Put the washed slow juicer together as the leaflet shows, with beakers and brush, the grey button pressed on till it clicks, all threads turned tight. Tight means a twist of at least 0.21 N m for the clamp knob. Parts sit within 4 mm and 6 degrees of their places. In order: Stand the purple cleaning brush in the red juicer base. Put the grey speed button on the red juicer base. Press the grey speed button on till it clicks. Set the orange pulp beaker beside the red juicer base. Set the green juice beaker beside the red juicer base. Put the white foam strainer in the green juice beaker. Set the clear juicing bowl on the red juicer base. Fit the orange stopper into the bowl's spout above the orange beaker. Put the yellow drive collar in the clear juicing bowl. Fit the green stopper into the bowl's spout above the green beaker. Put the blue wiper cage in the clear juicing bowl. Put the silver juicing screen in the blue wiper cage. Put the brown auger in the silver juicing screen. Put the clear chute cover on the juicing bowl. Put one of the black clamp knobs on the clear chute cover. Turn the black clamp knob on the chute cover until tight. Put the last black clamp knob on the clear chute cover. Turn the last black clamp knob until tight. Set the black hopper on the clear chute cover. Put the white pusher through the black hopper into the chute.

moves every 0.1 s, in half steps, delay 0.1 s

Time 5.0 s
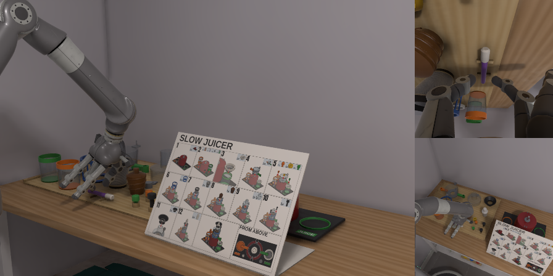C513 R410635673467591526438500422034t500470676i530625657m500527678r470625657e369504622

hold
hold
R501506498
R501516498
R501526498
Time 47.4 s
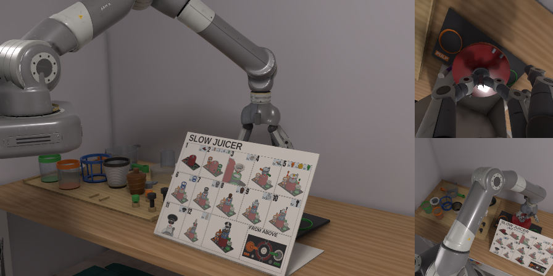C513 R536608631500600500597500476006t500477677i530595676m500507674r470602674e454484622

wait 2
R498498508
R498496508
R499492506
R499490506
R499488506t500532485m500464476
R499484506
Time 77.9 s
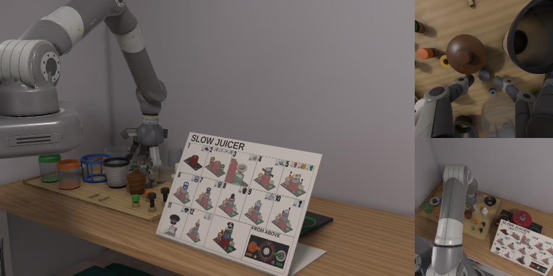C513 R446635699492600498453498588040t500467676i530625657m500531678r470625657e427490642

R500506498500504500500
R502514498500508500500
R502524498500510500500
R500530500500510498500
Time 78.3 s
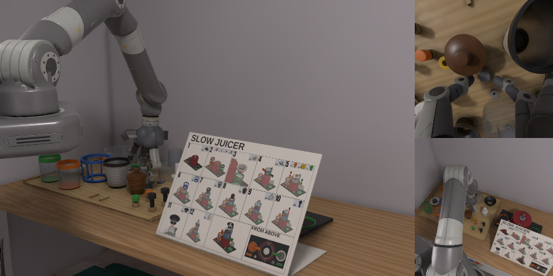C513 R447639698492600498458498591040t500467676i530625657m500531678r470625657e427492643

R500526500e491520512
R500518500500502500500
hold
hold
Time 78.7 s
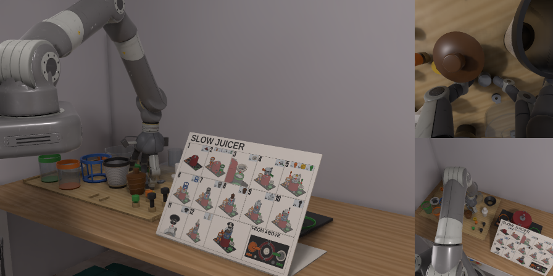C513 R447642699492600498460499591040t500467676i530625657m500531678r470625657e426495645

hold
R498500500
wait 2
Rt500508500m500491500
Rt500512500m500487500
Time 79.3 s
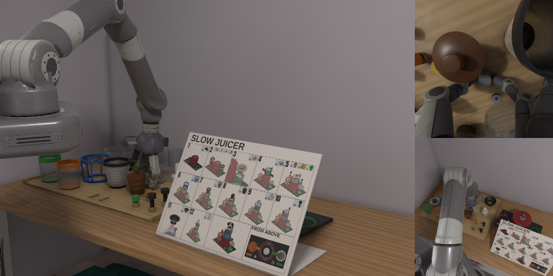C513 R446642699492600498460499591040t500467676i530625657m500531678r470625657e426495645

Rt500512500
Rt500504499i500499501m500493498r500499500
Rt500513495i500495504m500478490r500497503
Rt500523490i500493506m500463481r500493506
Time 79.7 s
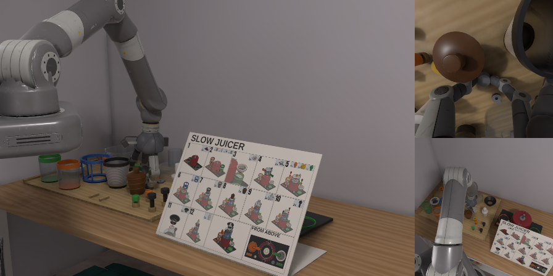C513 R446642699492600498460499591025t500474676i530624657m500523679r470624658e426495645

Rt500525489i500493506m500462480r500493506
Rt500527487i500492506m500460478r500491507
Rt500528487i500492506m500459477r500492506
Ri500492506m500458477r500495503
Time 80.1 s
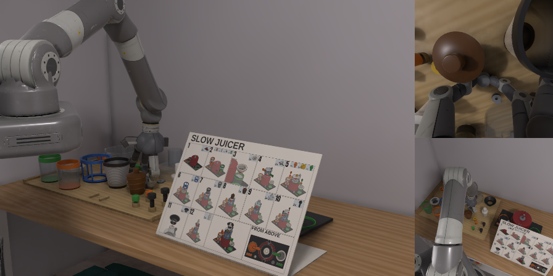C513 R446642699492600498460499591022t500476675i530615665m500521678r470612667e426495645

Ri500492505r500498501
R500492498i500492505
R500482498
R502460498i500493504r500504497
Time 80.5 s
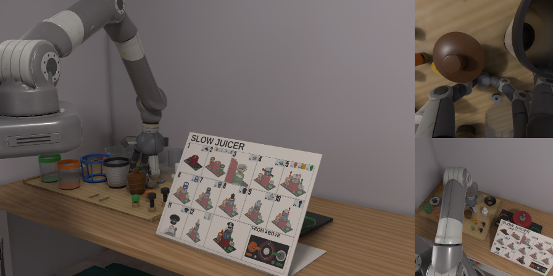C513 R446640699492600498460499591022t500476675i530605671m500522678r470603673e426494644

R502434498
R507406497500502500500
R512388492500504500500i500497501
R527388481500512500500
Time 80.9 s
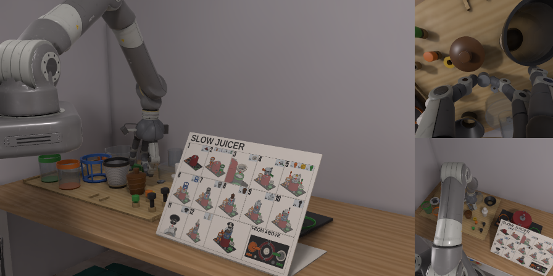C513 R447625698493600499460498592022t500476675i530600674m500522678r470602674e424480638

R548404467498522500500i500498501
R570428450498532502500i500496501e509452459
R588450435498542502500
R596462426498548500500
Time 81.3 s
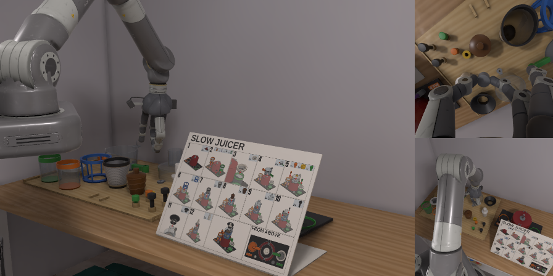C513 R459606690492600500479498598022t500476675i530596676m500522678r470602674e426468628

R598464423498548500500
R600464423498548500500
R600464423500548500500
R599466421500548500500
